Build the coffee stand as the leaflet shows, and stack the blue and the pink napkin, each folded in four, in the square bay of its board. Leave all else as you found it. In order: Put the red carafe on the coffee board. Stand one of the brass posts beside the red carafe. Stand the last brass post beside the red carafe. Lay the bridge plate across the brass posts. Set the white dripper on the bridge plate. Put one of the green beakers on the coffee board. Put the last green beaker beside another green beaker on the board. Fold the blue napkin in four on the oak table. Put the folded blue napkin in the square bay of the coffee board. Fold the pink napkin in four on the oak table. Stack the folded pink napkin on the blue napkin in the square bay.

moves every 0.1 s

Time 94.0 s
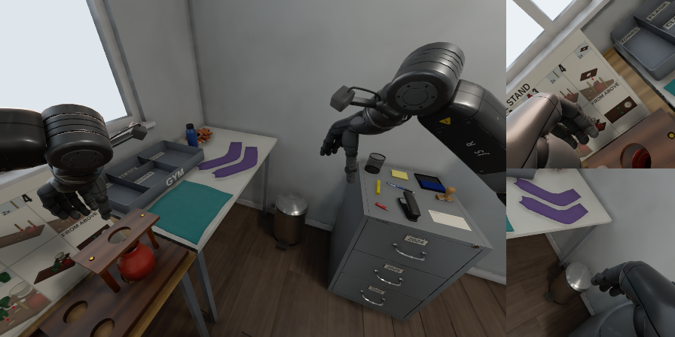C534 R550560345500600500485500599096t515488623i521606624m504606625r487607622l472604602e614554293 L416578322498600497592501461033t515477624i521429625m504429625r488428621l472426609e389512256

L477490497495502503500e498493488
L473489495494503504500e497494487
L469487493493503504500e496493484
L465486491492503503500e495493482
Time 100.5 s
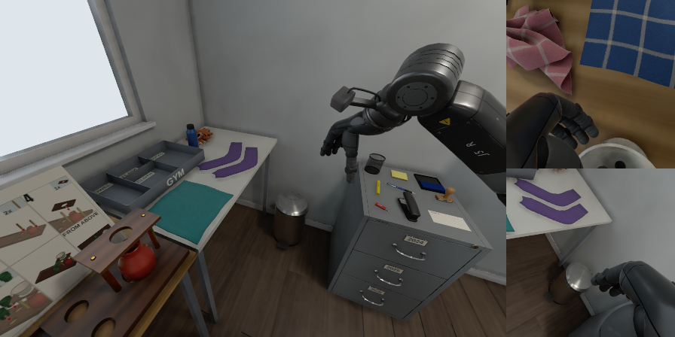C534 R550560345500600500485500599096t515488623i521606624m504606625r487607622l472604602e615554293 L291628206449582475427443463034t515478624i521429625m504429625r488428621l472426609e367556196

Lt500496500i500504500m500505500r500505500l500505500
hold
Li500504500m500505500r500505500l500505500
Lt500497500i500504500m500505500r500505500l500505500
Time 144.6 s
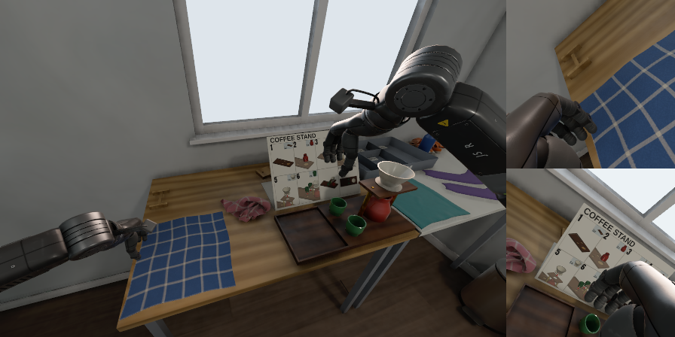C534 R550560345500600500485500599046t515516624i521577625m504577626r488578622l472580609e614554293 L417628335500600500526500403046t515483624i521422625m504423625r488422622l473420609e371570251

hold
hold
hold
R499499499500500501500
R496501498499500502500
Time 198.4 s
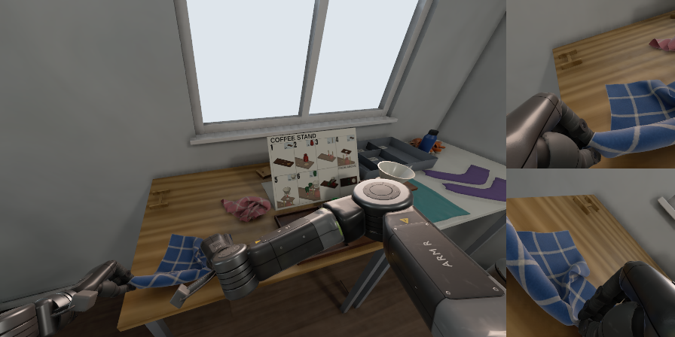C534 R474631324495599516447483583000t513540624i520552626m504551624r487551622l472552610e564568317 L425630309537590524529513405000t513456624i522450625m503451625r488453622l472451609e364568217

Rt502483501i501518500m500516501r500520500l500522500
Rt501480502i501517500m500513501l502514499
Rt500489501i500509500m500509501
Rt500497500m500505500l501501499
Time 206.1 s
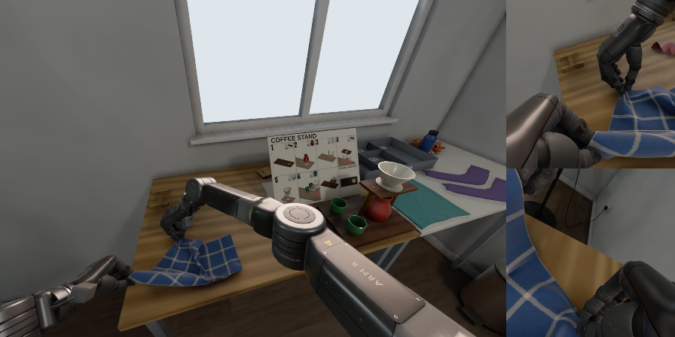C534 R439637351500600501400500499000t515538625i519552626m504551625r487547622l473549609e523577308 L424627311537590524529513405000t513456624i522450625m503451625r488453622l472451609e365567218

R513468500502513502500 L493473519
R515464500501514502500 L492469522
R515463502501515502500e530471512 L491467524
R516463506501515503500e525469510 L492465525
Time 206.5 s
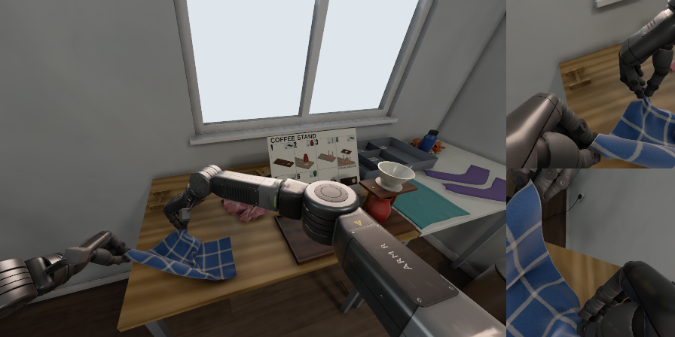C534 R443625352498600503401498516000t515538625i519552626m504551625r487547622l473549609e538568315 L420617319537590524529513405000t513456624i522450625m503451625r488453622l472451609e364567221

R517461509502516502500 L493464527
R518461513502516502500 L494463528
R518461515502516502500 L493463527e503497523
R519461516501516502500 L493462527
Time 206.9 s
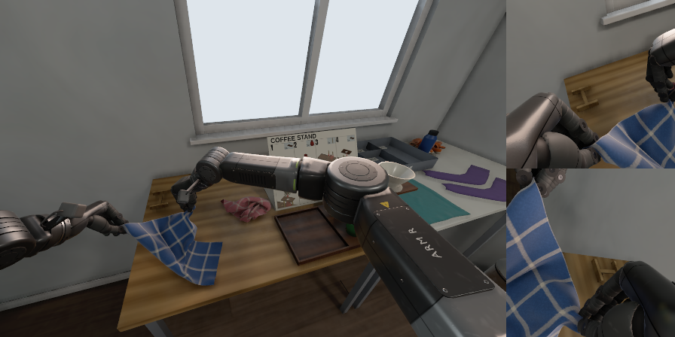C534 R451608358496600507409493540000t515541624i519554626m504550625r487547622l473549609e547556317 L417601332537590524529513405000t513456624i522451625m503451625r488453622l472451609e365567228

R519460516501516502500 L493462527
R518461516502516502500 L494464527
R518461516502515502500t503528487 L493464527
R518462516502515502500e507473496 L493467527
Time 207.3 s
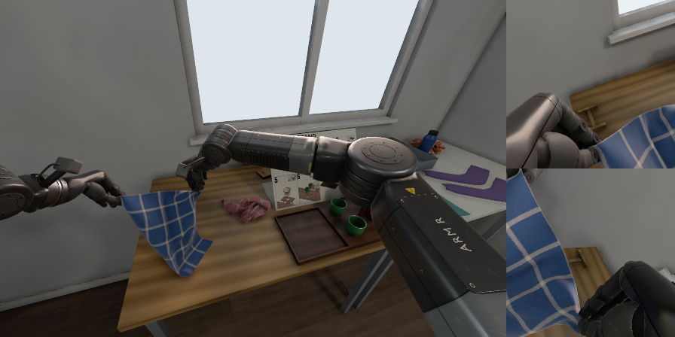C534 R458593365495599510420490559000t515542624i519554627m504550625r487547622l473549609e553546316 L413587343537590524529513405000t513456624i522451625m503451625r488453622l472451609e367566239

R517463517502515502500 L493470527
R514465519502514501500r501496498 L493474528
R511469521501513501500 L493477528
R507473521501512501500 L493481527
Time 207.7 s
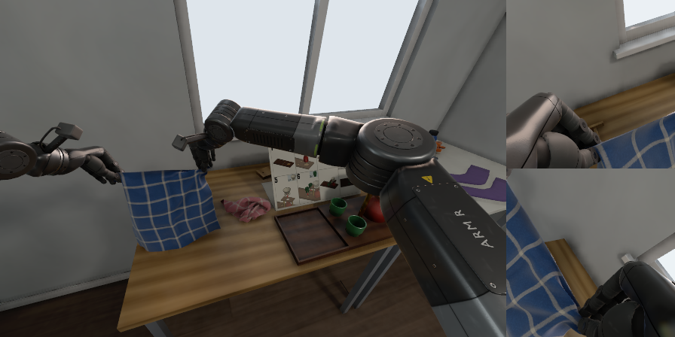C534 R462580373495599513433487573000t515542624i519554627m504551625r488544620l473549609e553538314 L410577355537590523529513405000t513456624i522451625m503451625r488453622l472451609e370564250

R505476522502511501500 L493482526
R503477523502511501500 L493483526e511491523
R502479522502510501500 L493483525
R502483518501508501500 L494486521
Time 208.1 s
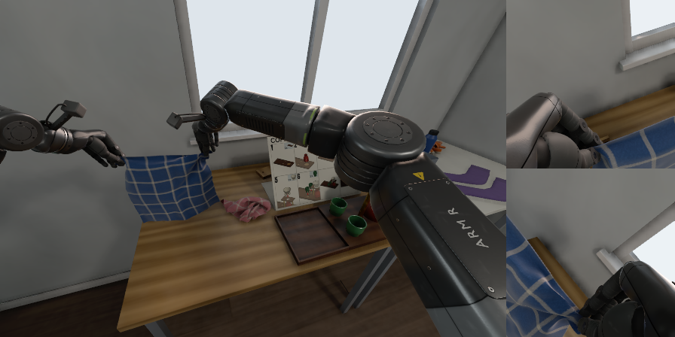C534 R463572382495599516444485581000t515542624i519554627m504551626r488543620l473549609e547535313 L407571365537590523529513405000t513456624i522451625m503451625r488453622l472451609e375561259

R502487514501506501500 L496488516
R503492508 L498493508
hold
hold
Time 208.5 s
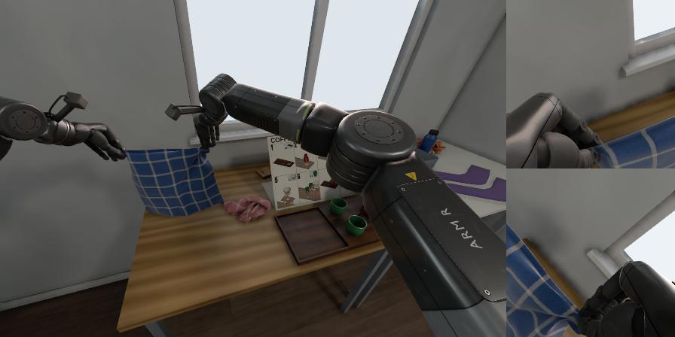C534 R463569385495599516447484583000t515542624i519554627m504551626r488543620l473549609e543534312 L406569369537590524529513405000t513456624i522451625m503451625r488453622l472451609e377560263

R502499499
hold
hold
hold
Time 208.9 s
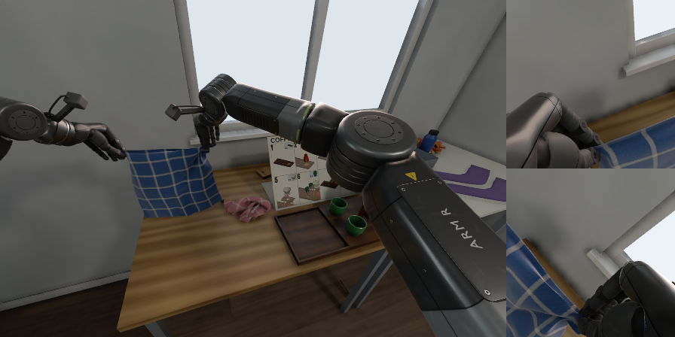C534 R463569385495599516447484583000t515542624i519554627m504551626r488543620l473549609e543534312 L406569369536590524529513405000t513456624i522451625m503451625r488453622l472451609e377560263

hold
hold
hold
hold
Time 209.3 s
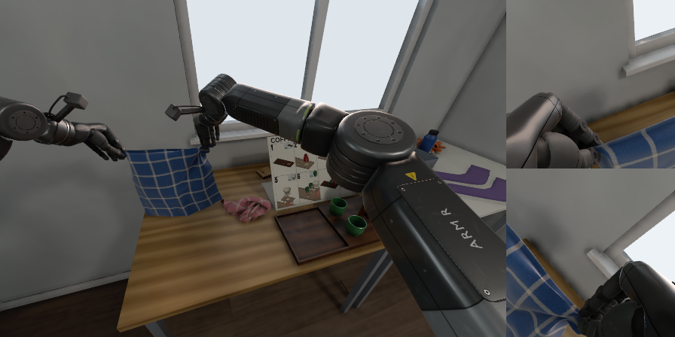C534 R463569385495599516447484583000t515542624i519554627m504551626r488543620l473549609e543534312 L406569369536590524529513405000t513456624i522451625m503451625r488453622l472451609e377560263

hold
hold
hold
hold
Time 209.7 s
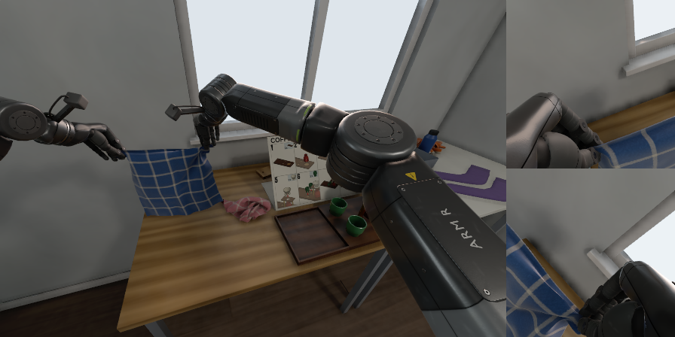C534 R463569385495599516447484583000t515542624i519554627m504551626r488543620l473549609e543534312 L406569369536590524529513405000t513456624i522451625m503451625r488453622l472451609e377560263

hold
hold
hold
hold
R504500492500501500500 L503498491
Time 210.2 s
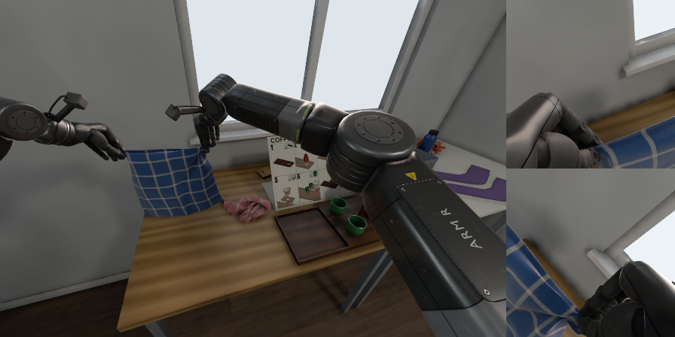C534 R463569385495599516447484583000t515542624i519554627m504551626r488543620l473549609e543534312 L406569369536590524529513405000t513456624i522451625m503451625r488453622l472451609e377560263

R506501484 L505499483499500500500
R509501474499501500500e522489498 L508499473
R511502467e524485497 L510499467
R511503464499501500500e523487497 L511499464499500499500
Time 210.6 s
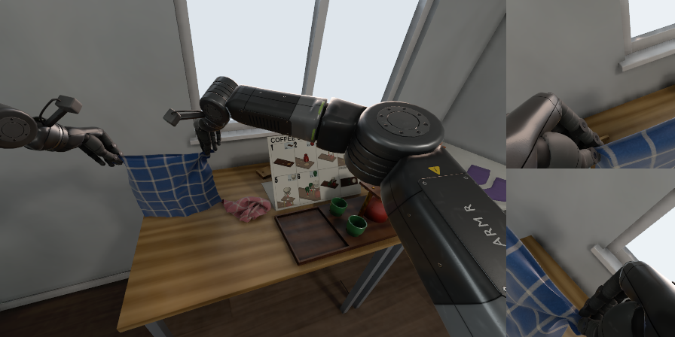C534 R466570377496599516448484584000t515542624i519554627m504551626r488543620l473549609e551530312 L409569360536590523529513405000t513456624i522450625m503451625r488453622l472451609e373560257

R511504464498501500500 L511500464
R511504464498501499500 L511500464
R511504465498501499500 L512500464498501500500
R510503464498501499500 L512499464
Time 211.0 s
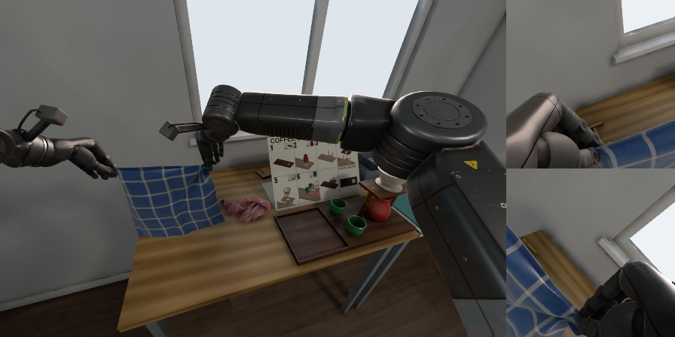C534 R469572363496599514449486585000t515542624i519554627m504551626r488543620l473549609e560527311 L413570346537590522529512405000t513456624i522450625m503451625r488453622l472451609e369561247

R511503464498501500500e514489494 L512499464
R511503464498501500500 L512500464499500499500
R511503464498501499500 L512500463498500499500
R510503464498501499500 L511499464
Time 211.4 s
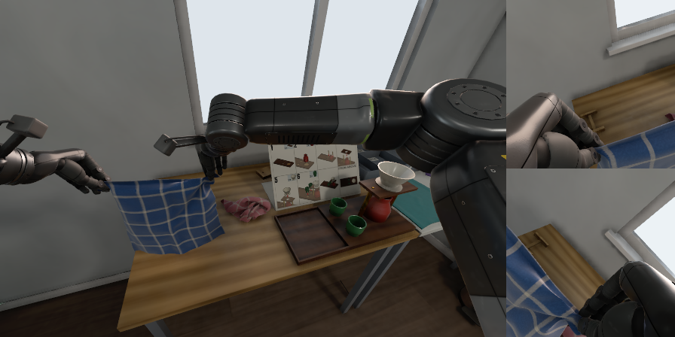C534 R473573349497599512451488586000t515542624i519554627m504551626r488543620l473549609e566523308 L417570332538590521529510405000t513456624i522450625m503451625r488453622l472451609e366560238

R510504465 L511500465
R510504467498501500500 L511502467
R510505470e507493495 L511503469
R508506476 L509504476499500500500
